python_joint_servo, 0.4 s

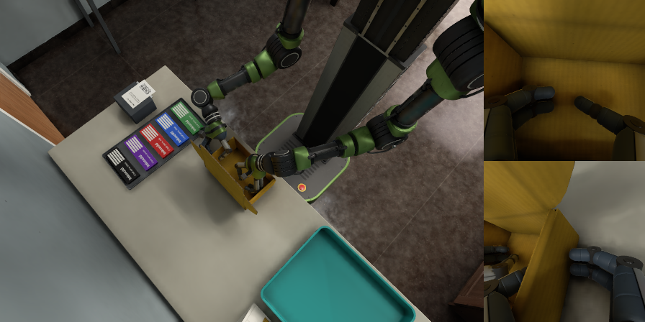R joints 20 -3 78 75 -92 32, 503 -162 823, 57 51 -64, 32 -86 -40, 25, tips 0 -28 128, 12 15 128, -12 14 128. L joints -28 -5 92 33 -51 92, 487 -13 810, 48 -2 -88, -5 -100 -1, 26, tips 0 22 130, 12 -21 130, -12 -21 131. Torso joints 695. Base. Camera 712 186 1943, -24 -23 -94, -72 69 2
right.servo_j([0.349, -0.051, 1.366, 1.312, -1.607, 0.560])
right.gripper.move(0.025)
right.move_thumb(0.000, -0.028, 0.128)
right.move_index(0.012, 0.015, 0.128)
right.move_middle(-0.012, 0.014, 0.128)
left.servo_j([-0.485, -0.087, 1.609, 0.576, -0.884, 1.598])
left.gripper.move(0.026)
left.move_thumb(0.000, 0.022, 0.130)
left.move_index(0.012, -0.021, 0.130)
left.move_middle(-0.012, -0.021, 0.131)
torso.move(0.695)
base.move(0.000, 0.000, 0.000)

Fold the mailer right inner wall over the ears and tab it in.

right.servo_j([0.355, -0.045, 1.348, 1.326, -1.622, 0.527])
right.gripper.move(0.009)
right.move_thumb(0.000, -0.021, 0.126)
left.servo_j([-0.482, -0.089, 1.606, 0.585, -0.875, 1.586])
left.gripper.move(0.033)
left.move_index(0.012, -0.021, 0.131)
left.move_middle(-0.012, -0.034, 0.140)
base.move(0.000, 0.000, 0.001)
